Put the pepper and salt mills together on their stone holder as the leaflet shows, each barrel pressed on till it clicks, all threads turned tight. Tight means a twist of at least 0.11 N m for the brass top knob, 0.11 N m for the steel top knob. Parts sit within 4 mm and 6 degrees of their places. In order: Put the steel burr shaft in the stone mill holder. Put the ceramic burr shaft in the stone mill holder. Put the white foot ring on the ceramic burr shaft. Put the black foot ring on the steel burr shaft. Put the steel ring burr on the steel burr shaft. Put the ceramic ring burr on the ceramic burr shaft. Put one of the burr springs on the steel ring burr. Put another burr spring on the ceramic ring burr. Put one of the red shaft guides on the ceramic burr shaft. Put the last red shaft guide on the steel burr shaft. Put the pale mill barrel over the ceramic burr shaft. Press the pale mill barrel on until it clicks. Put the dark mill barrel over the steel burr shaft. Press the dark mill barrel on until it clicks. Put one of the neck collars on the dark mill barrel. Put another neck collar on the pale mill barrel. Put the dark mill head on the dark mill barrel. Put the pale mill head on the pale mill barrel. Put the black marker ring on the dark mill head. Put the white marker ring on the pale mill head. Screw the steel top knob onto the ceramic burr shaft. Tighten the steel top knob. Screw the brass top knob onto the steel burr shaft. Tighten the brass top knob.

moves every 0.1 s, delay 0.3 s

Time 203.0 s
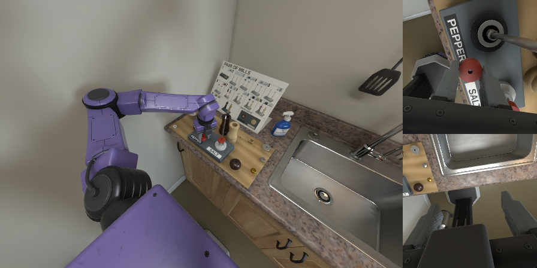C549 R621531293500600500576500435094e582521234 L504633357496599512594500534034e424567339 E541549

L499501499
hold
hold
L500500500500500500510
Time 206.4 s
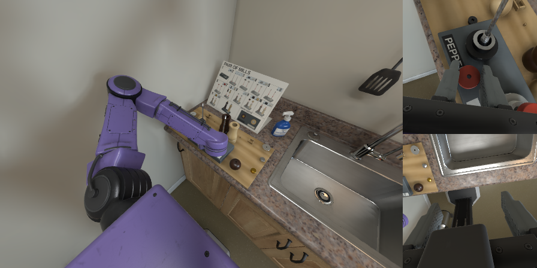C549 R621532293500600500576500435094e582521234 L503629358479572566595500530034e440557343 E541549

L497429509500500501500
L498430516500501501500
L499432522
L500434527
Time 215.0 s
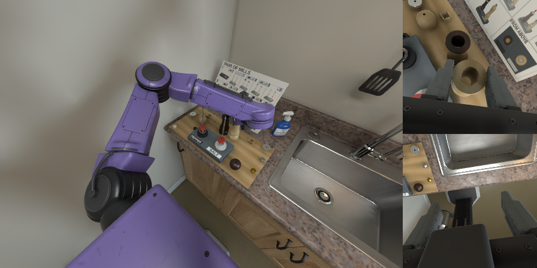C549 R621531293500600500576500435094e582521234 L543605370490572569599500514049e468545341 E541549

L494436490
L488437490
L481439490501502500500
L475442490501503500500
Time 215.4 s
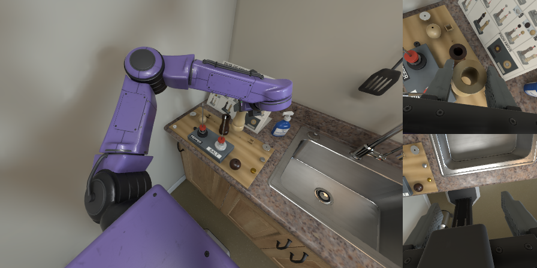C549 R621532293500600500576500435094e582521234 L544584366489572568599500516049e466535335 E541549

L468448485
L464458480500502500500
L464480477
L468500478
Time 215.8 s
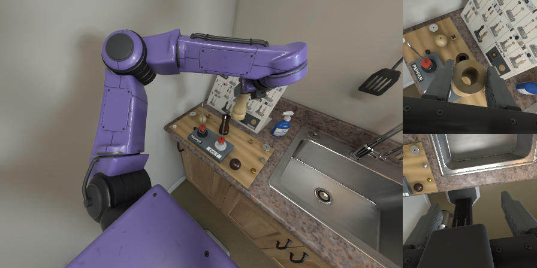C549 R621532293500600500576500435094e582521234 L538564363491572569599499514049e458527330 E541549

L479510485
hold
hold
hold
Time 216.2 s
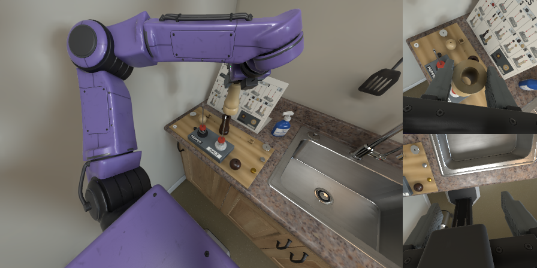C549 R621531293500600500576500435094e582521234 L527557356492572569599499512049e447525328 E541549

hold
hold
L499510499
L499522500
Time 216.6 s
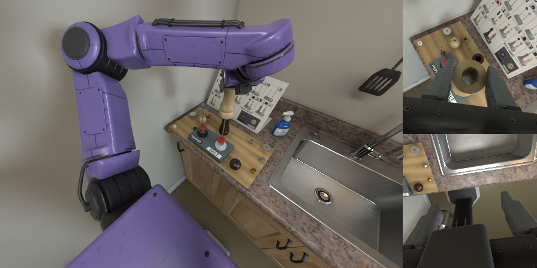C549 R621532293500600500576500435094e582521234 L525559355492572569599500513049e447526328 E541549

L500539500
L500552500
L500560500
L500564499
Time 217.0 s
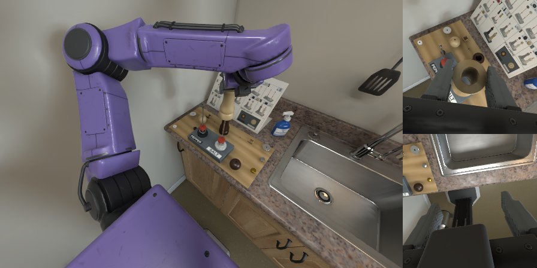C549 R621531293500600500576500435094e582521234 L525563355492572569599500513049e447528330 E541549

L500563499
L500560499
L500552499
L500543499
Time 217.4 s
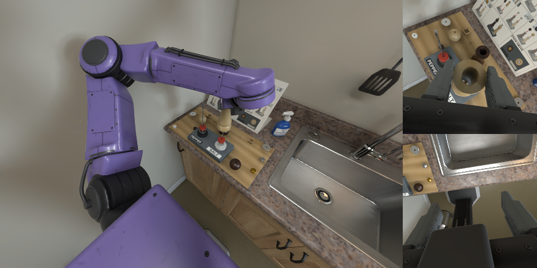C549 R621531293500600500576500435094e582521234 L525582355491572569599500513049e449535336 E541549

L500535499
L500530499
L500524499
L500519499
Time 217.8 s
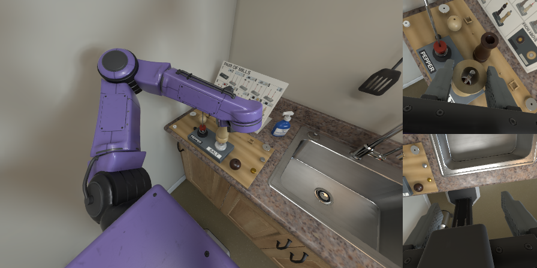C549 R621531293500600500576500435094e582521234 L525599355491572569599500513049e452541339 E541549

L500512500
hold
hold
hold
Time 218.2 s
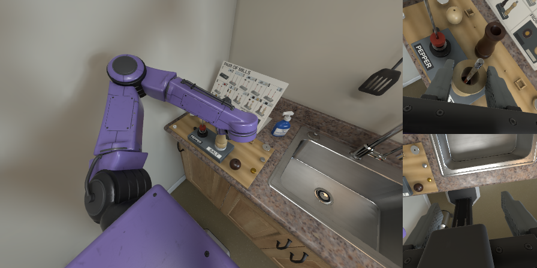C549 R621531293500600500576500435094e582521234 L525608355491572569599500513049e453544341 E541549

L499501500500500500512
hold
hold
hold
hold
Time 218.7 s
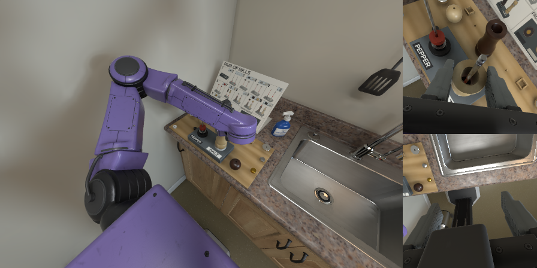C549 R621531293500600500576500435094e582521234 L525608355492572569599499513049e453544341 E541549

hold
L500496500
L500489500
L500483500
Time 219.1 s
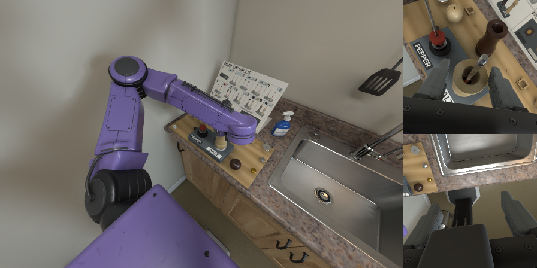C549 R621531293500600500576500435094e582521234 L525609355492572569599500513061e453544341 E541549

L500480500
L500483500
L500489500
hold
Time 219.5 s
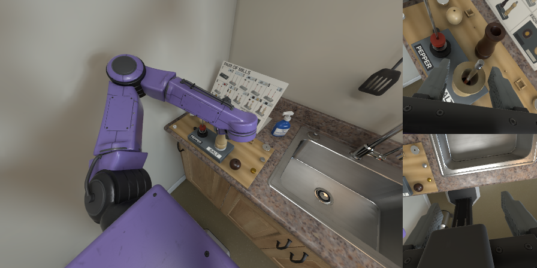C549 R621531293500600500576500435094e582521234 L525604355492572569599499513061e452542340 E541549

hold
L500500500500500500467
hold
hold
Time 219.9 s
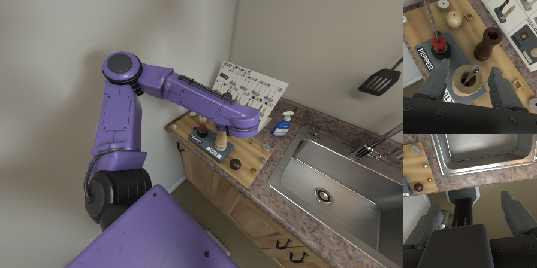C549 R621531293500600500576500435094e582521234 L525602355492572569599499513061e451541340 E541549

L500500499
L500502500
L500505500
L500508501
L500510501
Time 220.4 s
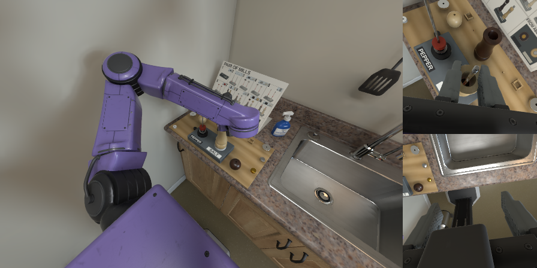C549 R621531293500600500576500435094e582521234 L525602355492572569599499513028e452541340 E541549

L500510502
L499512503
L499512504
hold
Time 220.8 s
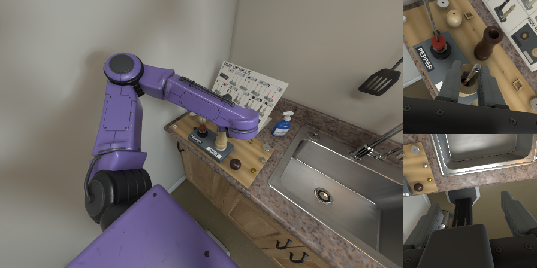C548 R621531294500600500576500435094e583521234 L525603355492571570599499513028e452542341 E541549

hold
hold
L500504502
L500495501497499501540
L503483507497498500540
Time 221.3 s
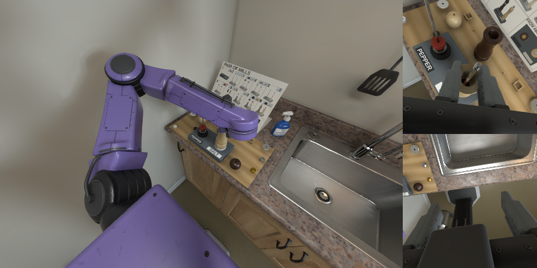C548 R621531294500600500576500435094e583521235 L525603356492570570599499513028e453542341 E541549

L507472516497496500535
L512466528497494499500
L517470540497492499500
L520484551498491499500
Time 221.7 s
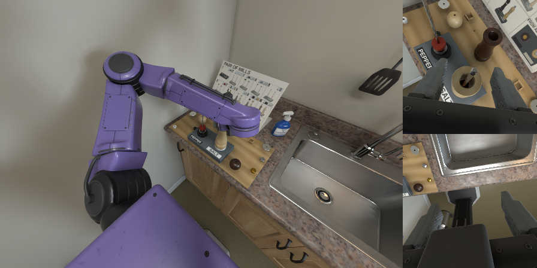C549 R621532293500600500576500435094e582521233 L526599357490572568599500515074e452540339 E541549

L521502556500490500500
L516523553502492500500
L511538546503494501500e522525511
L503545535
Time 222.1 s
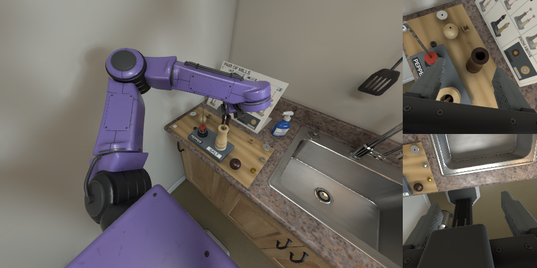C549 R621531293500600500576500435094e582521234 L532593372484574565597500524074e458540340 E541549

L497543526503498500500
L496531516
hold
hold
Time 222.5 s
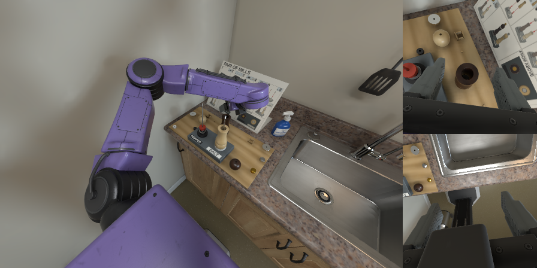C549 R621531293500600500576500435094e582521234 L534605385479573565595501530074e463548343 E541549

hold
hold
hold
L500510500
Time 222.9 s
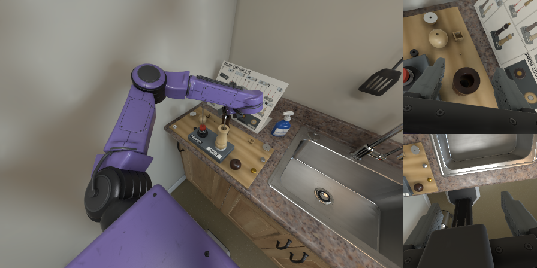C549 R621531293500600500576500435094e582521234 L533610387479572566595500530074e463550343 E541549

L500519500
L500525500
L500524500
L500520500
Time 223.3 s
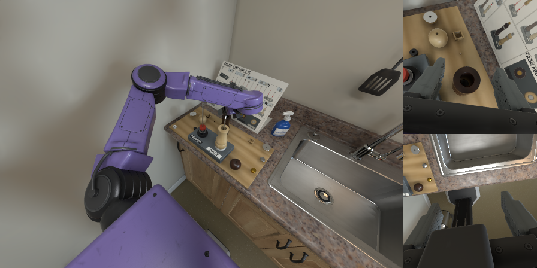C549 R621531293500600500576500435094e582521234 L533612387479572566595500530074e464551344 E541549

L500515500
L500509499
hold
hold
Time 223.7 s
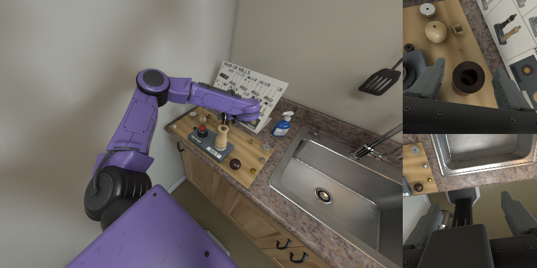C549 R621531293500600500576500435094e582521234 L533619387479572566595500530074e465554345 E541549

hold
L500500500
hold
L500500500500500500460
L500500500500500500460
L500500500500500500460
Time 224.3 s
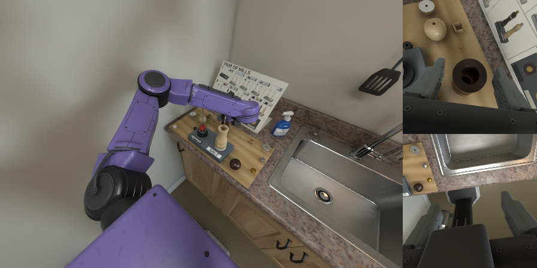C549 R621531293500600500576500435094e582521234 L533620387479572566595500530074e465555345 E541549

L500500500500500500490
L500492500500500500490
L500477500500500500490
L498459499
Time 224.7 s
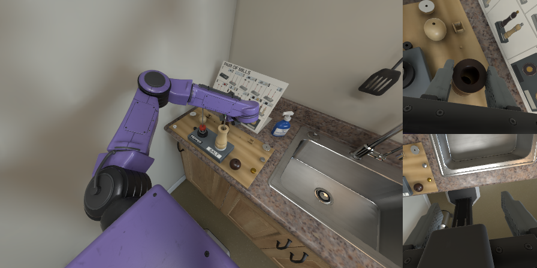C549 R621531293500600500576500435094e582521234 L534620387479572566595500530049e465555345 E541549

L496445497
L492438495
L487436494
L482437494500501501500
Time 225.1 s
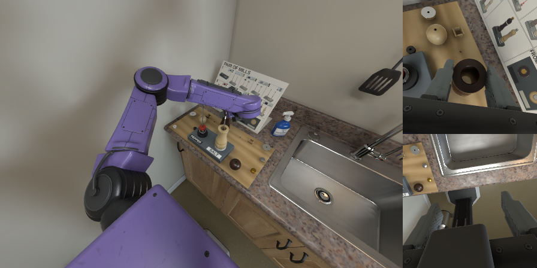C549 R621532293500600500576500435094e582521234 L533610387480572566595500530049e463550343 E541549

L477439494
L475439493
L474440491500501500500
L473440490
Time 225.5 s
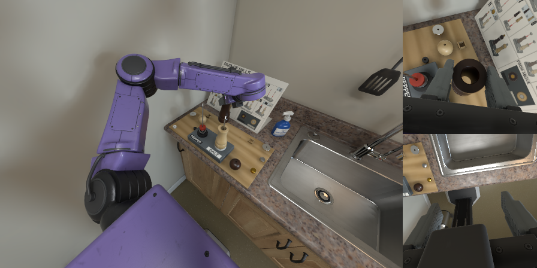C549 R621532293500600500576500435094e582521234 L528589385480572566596500529049e456541340 E541549

L472441489
L468445488500499500500
L462451486500498500500
L459467484
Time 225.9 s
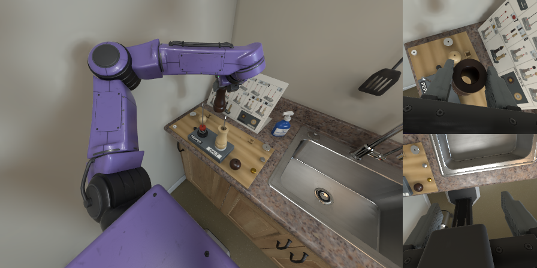C549 R621531293500600500576500435094e582521234 L519570382481572567596500528049e447534334 E541549

L459488484
L467504488
L480508493500499501500
hold
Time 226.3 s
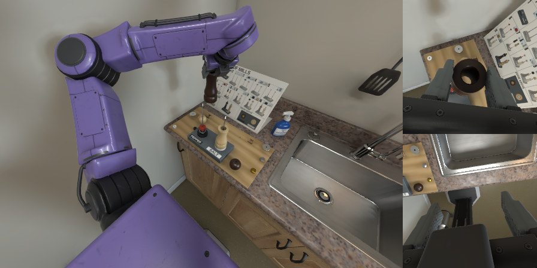C549 R621532293500600500576500435094e582521234 L507557377480572566596499529049e436531329 E541549

hold
hold
hold
L499509500
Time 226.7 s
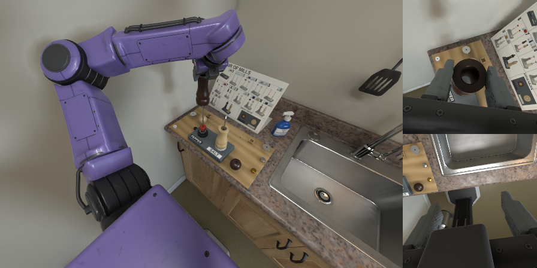C549 R621531293500600500576500435094e582521234 L502559375479572566595500530049e431532328 E541549

L499521500
L500539500
L500552500
L500561500
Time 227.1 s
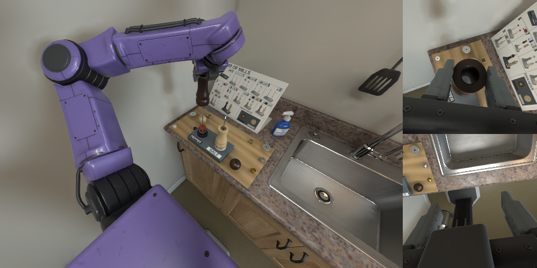C549 R621531293500600500576500435094e582521234 L502561375479572566595500530049e431533329 E541549

L500564500
L500563499
L500560499
L500551499
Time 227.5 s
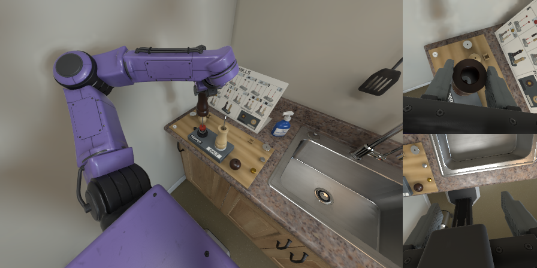C549 R621531293500600500576500435094e582521234 L502580376479572566595500530049e430541333 E541549

L500543499
L500535499
L500530499
L500525499
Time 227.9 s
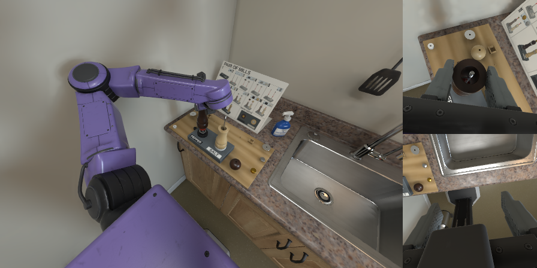C549 R621531293500600500576500435094e582521234 L502598376479572566595500530049e430547336 E541549

L500519500
L500512500
hold
hold
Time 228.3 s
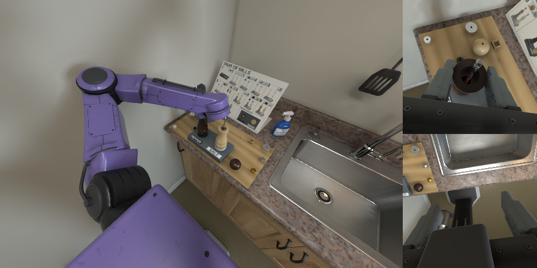C549 R621531293500600500576500435094e582521234 L502607375479572566595500530049e431550338 E541549

hold
L499501499500500500512
hold
L500500500
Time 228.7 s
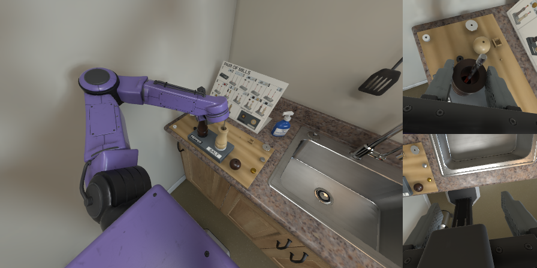C549 R621531293500600500576500435094e582521234 L502608376479572566595500530049e431551339 E541549

hold
L500496500
L500490500
L500483501
L500479501
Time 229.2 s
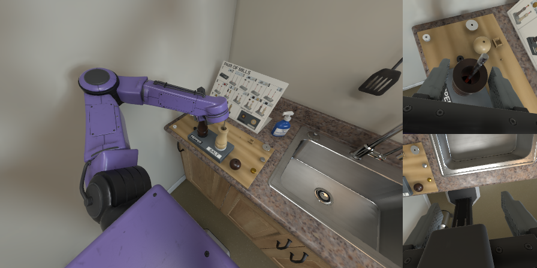C549 R621531293500600500576500435094e582521234 L502609375479572566595500530061e431551338 E541549

L500482501
L500489500
L500495500
hold
